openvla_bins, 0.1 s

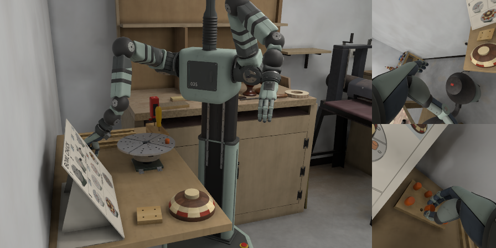R -397 141 1446, 0 95 32, -100 -1 3, 13, tips 13 26 104, 20 51 105, 5 52 105, -8 35 48. L 256 -24 1140, 0 95 32, 28 -31 91, 81, tips 13 31 88, 18 -110 90, 4 -111 90, -11 -111 88. Base. Camera 654, 1 -95 -32

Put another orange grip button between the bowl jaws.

137 117 128 126 140 133 1 128 128 128 128 128 128 128 128 128 128 128 128 128 128 128 128 128 128 255 128 128 128 128 128 128 128 128 128 128 128 128 128 128 128
